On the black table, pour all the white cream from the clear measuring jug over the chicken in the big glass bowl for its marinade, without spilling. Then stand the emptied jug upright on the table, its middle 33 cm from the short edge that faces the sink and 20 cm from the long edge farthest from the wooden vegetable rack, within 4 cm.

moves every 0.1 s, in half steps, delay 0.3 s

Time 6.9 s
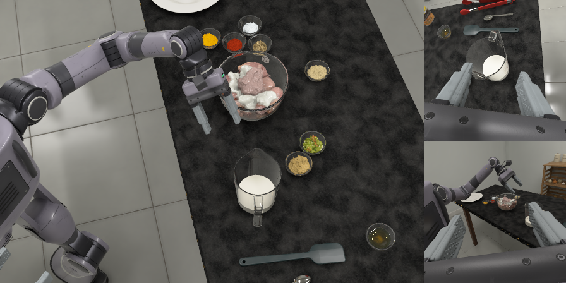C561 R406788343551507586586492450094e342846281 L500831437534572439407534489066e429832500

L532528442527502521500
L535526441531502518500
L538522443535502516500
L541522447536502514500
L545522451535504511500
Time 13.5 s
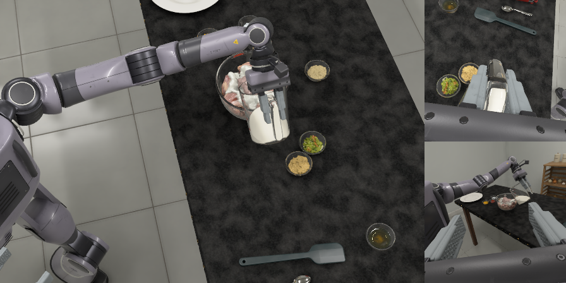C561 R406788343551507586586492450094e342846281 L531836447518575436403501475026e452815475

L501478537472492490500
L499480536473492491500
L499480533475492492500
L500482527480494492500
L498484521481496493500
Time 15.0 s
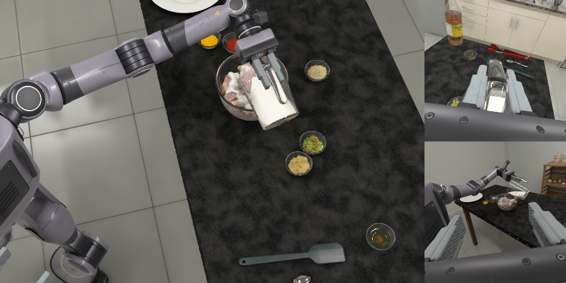C561 R406788343551507586586492450094e342846281 L531826466539526412408502460026e443823487

L496488516488498494500
L496488516488498494500
L494490515488496494500
L494492515489496494500
L493492517488498494500
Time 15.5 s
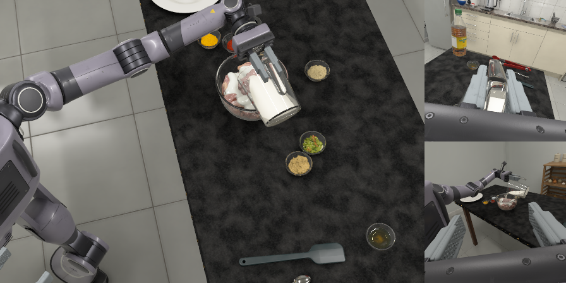C561 R406788343551507586586492450094e342846281 L530823470543514411410503457026e441826489

L495490518488498494500
L493492517488496494500
L493490519486496493500
L491490522484496492500
L492490525482496491500
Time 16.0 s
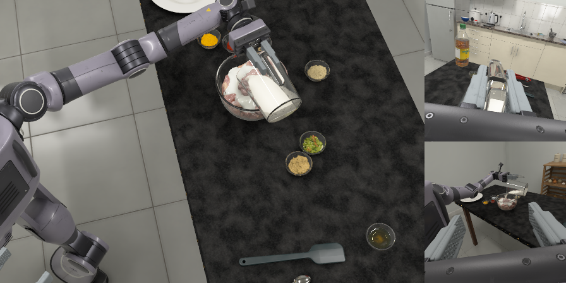C561 R406788343551507586586492450094e342846281 L529821474547502411412503454026e439828490

L488490528480496490500
L487490529480494487500
L484490530480494487500
L485490528481494488500
L487492525483496489500
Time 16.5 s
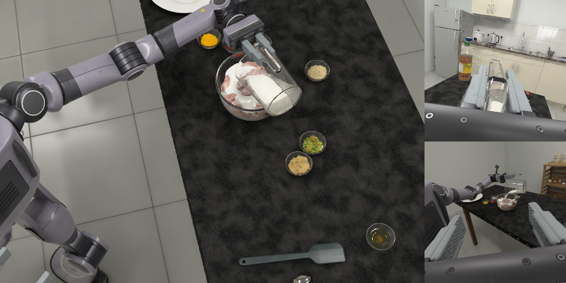C561 R406788343551507586586492450094e342846281 L526819481550484415414502449026e437831491

L491494518488498492500
L495498509493498496500
hold
hold
hold
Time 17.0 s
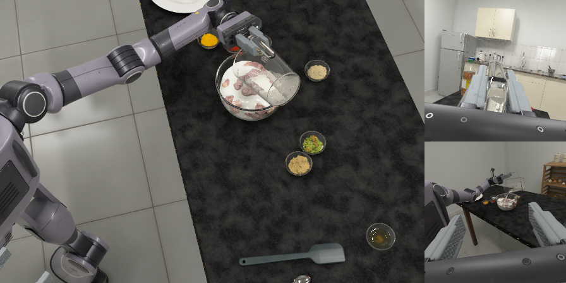C561 R406788343551507586586492450094e342846281 L523818487551468420416503446026e435835491

hold
hold
hold
hold
hold
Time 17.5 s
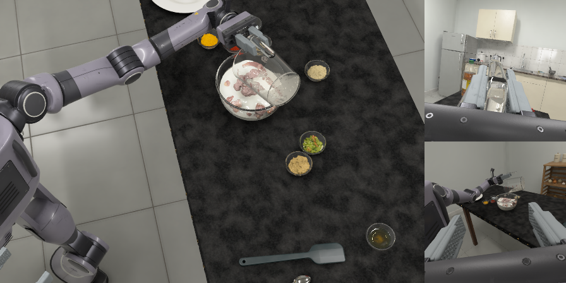C561 R406788343551507586586492450094e342846281 L523818487551468421416502445026e435836491

hold
hold
hold
hold
hold
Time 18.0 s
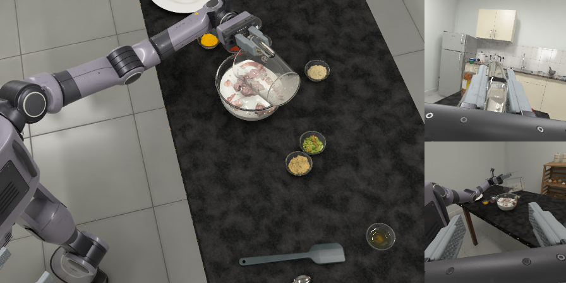C561 R406788343551507586586492450094e342846281 L523818487551468421416502445026e435836491

hold
hold
hold
hold
hold
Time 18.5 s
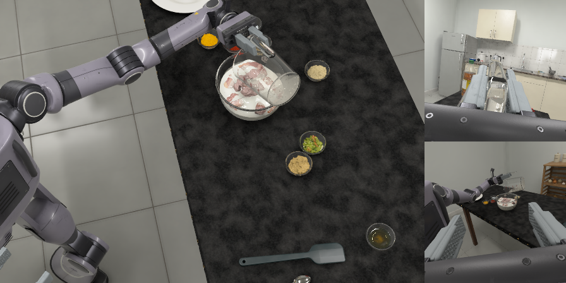C561 R406788343551507586586492450094e342846281 L523818487551468421416502445026e435836491

hold
hold
hold
hold
hold
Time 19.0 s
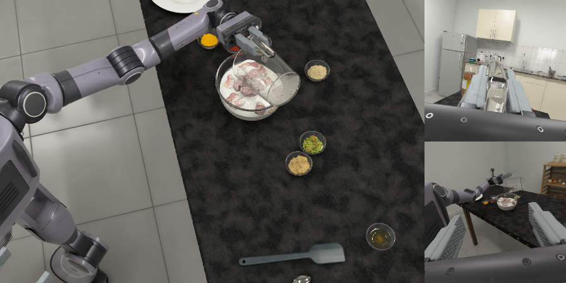C561 R406788343551507586586492450094e342846281 L523818487551468421416502445026e435836491

hold
hold
hold
hold
hold
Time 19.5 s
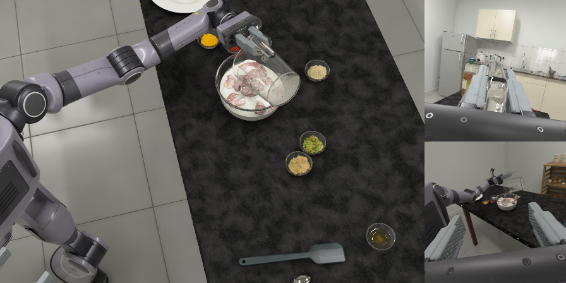C561 R406788343551507586586492450094e342846281 L523818487551468421416502445026e435836491

hold
hold
hold
hold
hold
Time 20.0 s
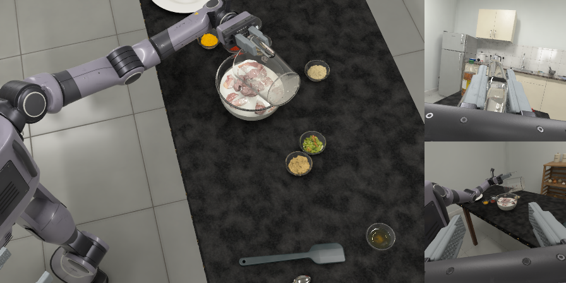C561 R406788343551507586586492450094e342846281 L523818487551468421416502445026e435836491

hold
hold
hold
hold
hold
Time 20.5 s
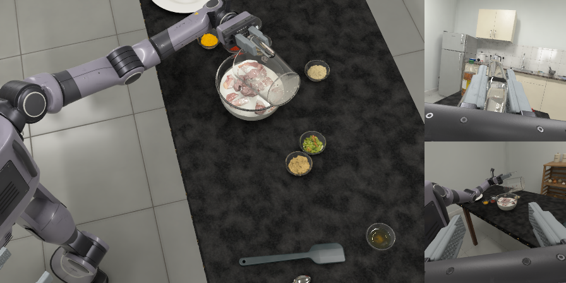C561 R406788343551507586586492450094e342846281 L523818487551468421416502445026e435836491

hold
hold
hold
hold
hold
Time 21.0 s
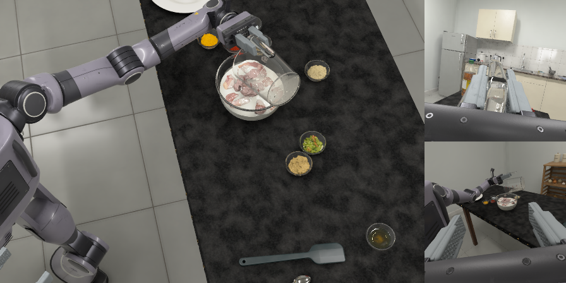C561 R406788343551507586586492450094e342846281 L523818487551468421416502445026e435836491

hold
hold
hold
hold
hold
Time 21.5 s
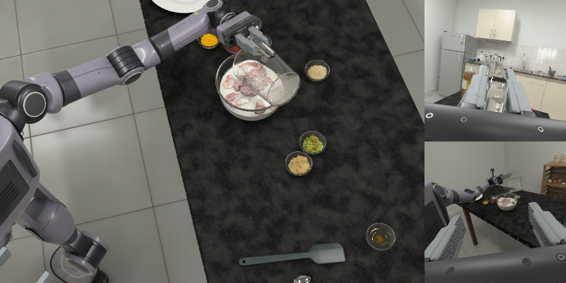C561 R406788343551507586586492450094e342846281 L523818487551468421416502445026e435836491

hold
hold
hold
hold
L502500496504500502500
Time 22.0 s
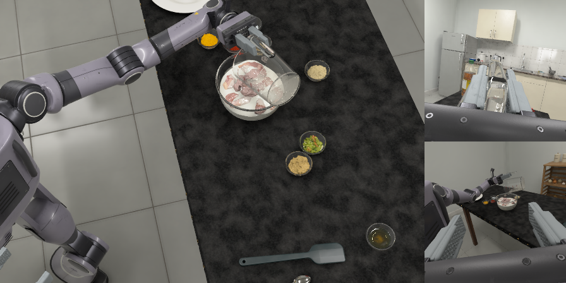C561 R406788343551507586586492450094e342846281 L523818487551468421416502445026e435836491

L502500492509500505500
L506504485519502512500
L507508477525504517500
L507510470528508519500
L503512463533510519500
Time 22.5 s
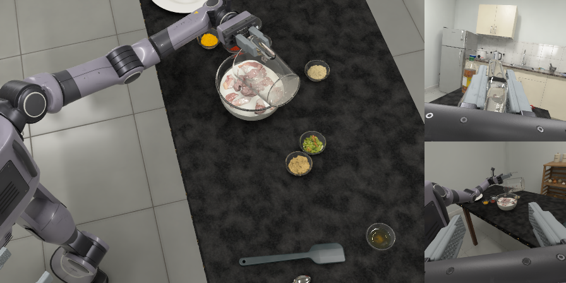C561 R406788343551507586586492450094e342846281 L524818486552473419416503445026e434836492

L501510460534512517500
L501512455532514517500
L498512452530516516500
L496514451530518516500
L494514450531520514500
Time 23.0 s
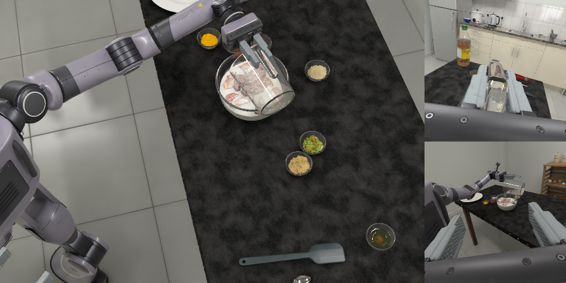C561 R406788343551507586586492450094e342846281 L525821477547505412412502453026e435830494

L493516449530520511500
L492516446531522509500
L491518444531522509500
L492516442530524507500
L490518441529524504500
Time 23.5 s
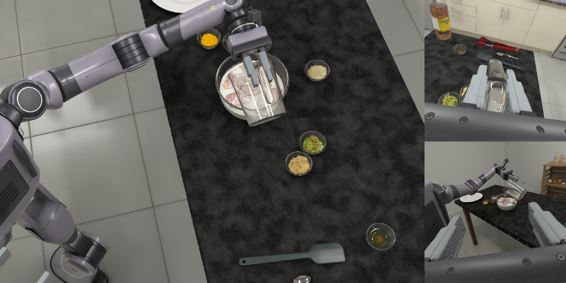C561 R406788343551507586586492450094e342846281 L524825464528536411405502470026e441822491

L490518441529524504500
L488520440529524504500
L488520440530526502500
L490520441530526500500
L490520441528526499500
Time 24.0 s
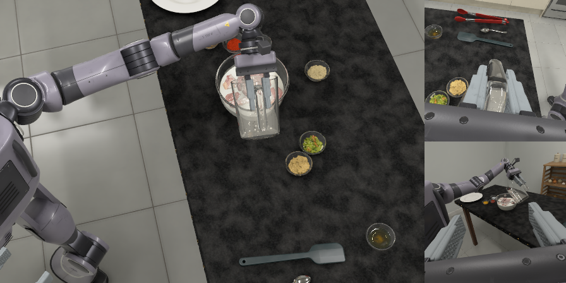C561 R406788343551507586586492450094e342846281 L521829449507561421400501492026e448817482

L490522441529526497500
L491524439530526495500
L491524439528528494500
L490524441528528494500
L492526442526526493500
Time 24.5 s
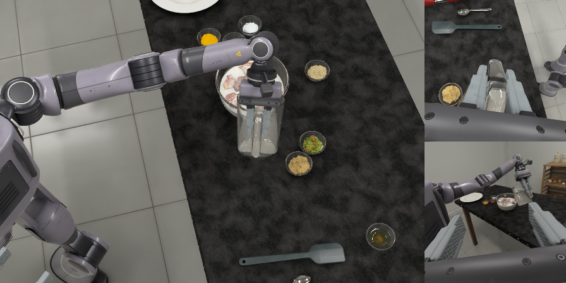C561 R406788343551507586586492450094e342846281 L519835433491580440401501516026e454813470

L492528442525526491500
L492530442526528489500
L494530443525528486500
L494532443525528486500
L494538443523528487500e499516445
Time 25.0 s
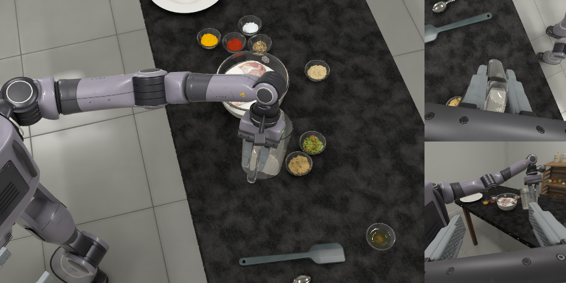C561 R406788343551507586586492450094e342846281 L517842418485592465409501540026e457812456

L495544441521530486500e496520446
L495560441518530487500e494520454
L495572445515528488500e493524461
L496582460508518493500
L498582474502508496500
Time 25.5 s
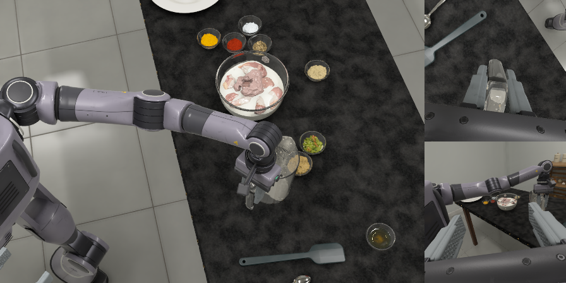C561 R406788343551507586586492450094e342846281 L515852402491599488423500563026e458814443

L500560491
L499532497
L500508500
hold
hold
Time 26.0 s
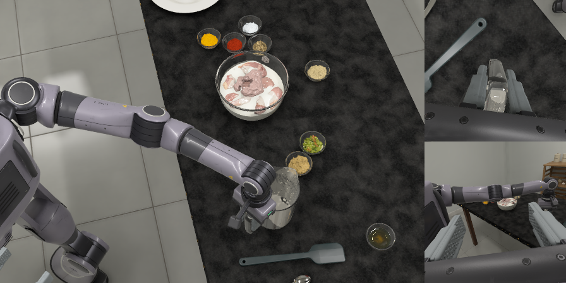C561 R406788343551507586586492450094e342846281 L514871395494600494431500572026e456821436

L500500500
L500502500
L500506500
L500508500
L500510500
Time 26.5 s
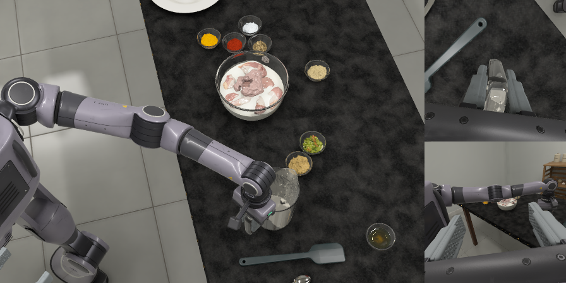C561 R406788343551507586586492450094e342846281 L514871395494600494430500572026e456822436

L500510500
L500498500
hold
L502498501
hold
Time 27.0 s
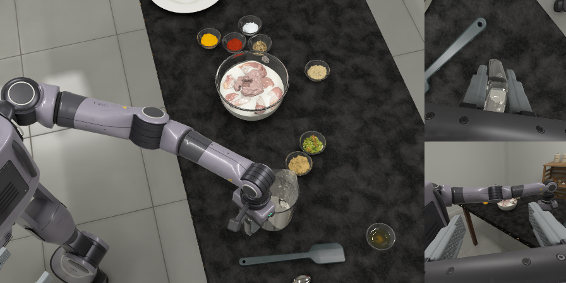C561 R406788343551507586586492450094e342846281 L514873395494600494430500572026e456823436

hold
hold
L500498500500500500526
L500500500
hold
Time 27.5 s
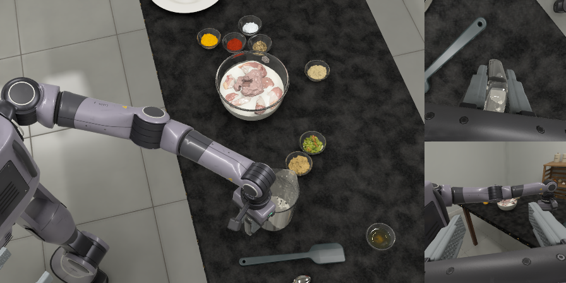C561 R406788343551507586586492450094e342846281 L514873395494600494430500572026e456823436

hold
hold
hold
L502500501500500500540
L502494501500500500540
